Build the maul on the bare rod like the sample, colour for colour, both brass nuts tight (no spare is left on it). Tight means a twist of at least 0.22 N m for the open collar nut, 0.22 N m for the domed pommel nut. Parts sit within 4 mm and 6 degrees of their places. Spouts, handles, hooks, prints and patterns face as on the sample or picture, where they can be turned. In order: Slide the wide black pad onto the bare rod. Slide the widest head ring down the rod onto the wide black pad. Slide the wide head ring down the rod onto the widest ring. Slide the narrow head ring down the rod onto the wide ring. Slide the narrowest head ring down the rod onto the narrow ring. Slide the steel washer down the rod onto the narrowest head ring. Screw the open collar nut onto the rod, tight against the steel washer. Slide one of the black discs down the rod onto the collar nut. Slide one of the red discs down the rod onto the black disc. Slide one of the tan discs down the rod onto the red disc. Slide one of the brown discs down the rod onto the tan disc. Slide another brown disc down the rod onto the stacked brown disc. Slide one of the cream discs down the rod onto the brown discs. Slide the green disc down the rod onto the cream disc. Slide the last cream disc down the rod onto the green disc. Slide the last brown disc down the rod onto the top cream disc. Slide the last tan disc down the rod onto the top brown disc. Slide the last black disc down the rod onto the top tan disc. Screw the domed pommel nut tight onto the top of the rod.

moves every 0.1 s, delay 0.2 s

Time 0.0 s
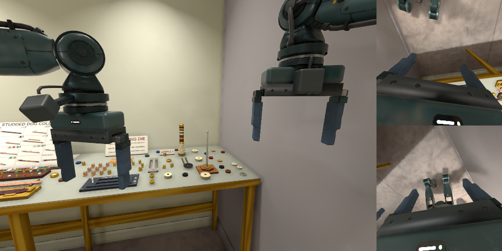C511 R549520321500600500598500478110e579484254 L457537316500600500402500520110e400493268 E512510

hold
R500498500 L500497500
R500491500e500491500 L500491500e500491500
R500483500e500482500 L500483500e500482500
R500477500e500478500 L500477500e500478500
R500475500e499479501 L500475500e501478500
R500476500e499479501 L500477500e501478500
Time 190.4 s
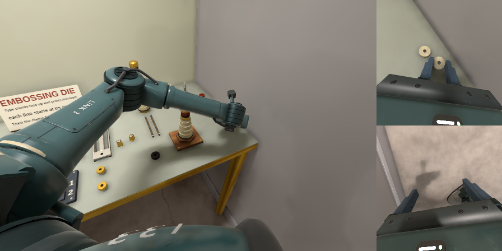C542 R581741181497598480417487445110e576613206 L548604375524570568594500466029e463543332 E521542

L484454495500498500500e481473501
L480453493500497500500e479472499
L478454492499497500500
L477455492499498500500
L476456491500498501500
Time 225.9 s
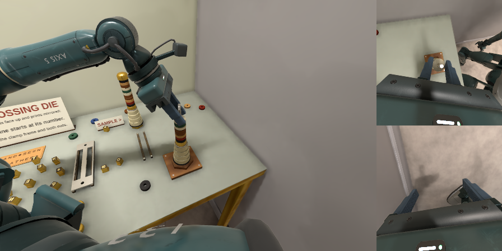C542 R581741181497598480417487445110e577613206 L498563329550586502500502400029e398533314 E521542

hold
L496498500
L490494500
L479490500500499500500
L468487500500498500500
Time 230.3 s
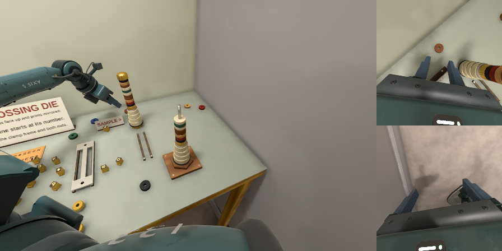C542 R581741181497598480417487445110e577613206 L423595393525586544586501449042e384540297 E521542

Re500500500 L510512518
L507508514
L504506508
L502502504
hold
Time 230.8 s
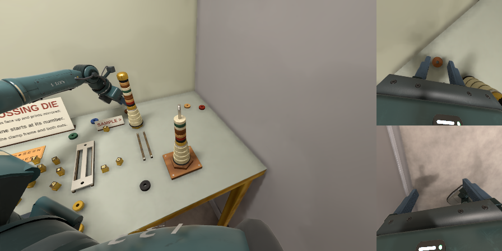C542 R581741181497598480417487445110e577613206 L429602404525586544586501449042e392542308 E521542

hold
hold
L500506500
L500512501
L500515501
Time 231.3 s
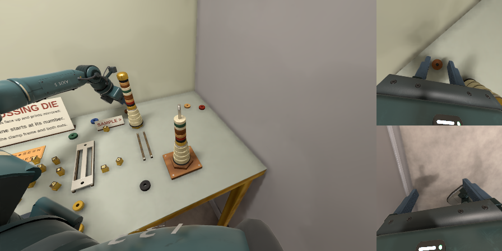C542 R581741181497598480417487445110e577613206 L429602405525586544586501449042e393542309 E521542

L500516500
L501513500
L501508500
hold
L500501500
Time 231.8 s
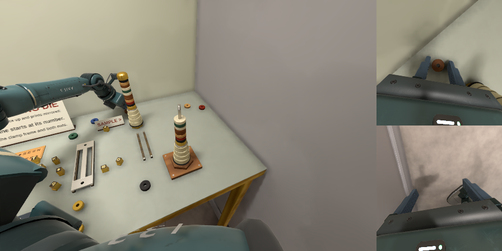C542 R581741181497598480417487445110e577613206 L430610405525586544586501449042e394544310 E521542

L500500500500500500481
hold
hold
hold
hold
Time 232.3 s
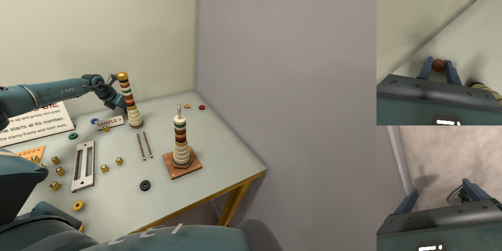C542 R581741181497598480417487445110e577613206 L430610405525586544586501449031e394544310 E521542

hold
L499492500
L499484499500499500490
L497478493
L493475487
L489476480
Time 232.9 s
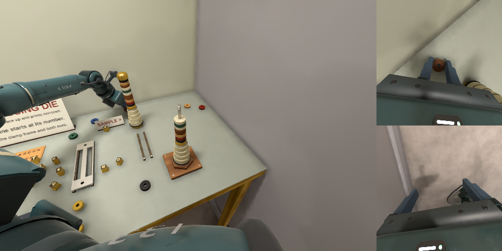C542 R581741181497598480417487445110e577613206 L429606404525586544587501450030e393543309 E521542

L486478474
L485480472
L486479472
L488478471
L492477470499501500500
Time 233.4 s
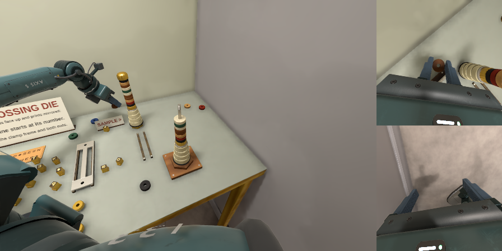C542 R581741181497598480417487445110e577613206 L422593392525586545587501450030e384540297 E521542

L504475469499504500500
L516474469500508500500
L529475471500512500500
L539477473499514500500
L544478475499516500500
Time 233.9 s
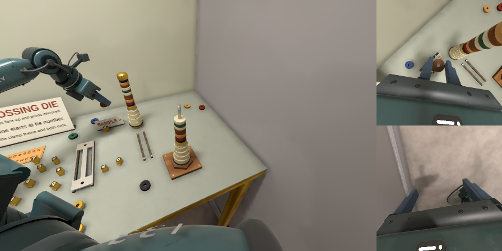C542 R581741181497598480417487445110e577613206 L424580375528586543583502444030e377539283 E521542

L544478475500517500500
L544479474500517499500
L544479474499516499500
L543478475499516500500
L543477475500516500500
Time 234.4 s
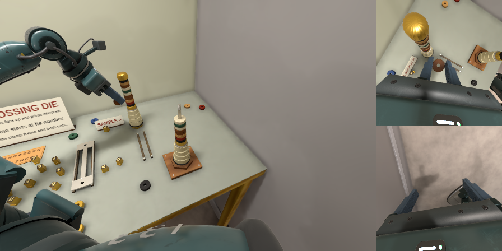C542 R581741181497598480417487445110e577613206 L447568360539586533562502422030e378538285 E521542

L543478474500516500500
L543479474500516500500e514490521
L543478474500516499500
L542477474500516499500
L542479474499517500500
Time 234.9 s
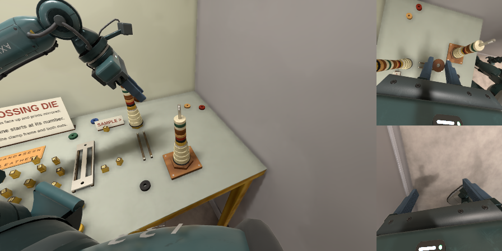C542 R581741181497598480417487445110e577613206 L471556346546586520536502407030e384535296 E521542

L542479475500516500500
L538480477500514500500
L532484479500513500500e523486519
L523493486500509499500
L513501492500505499500
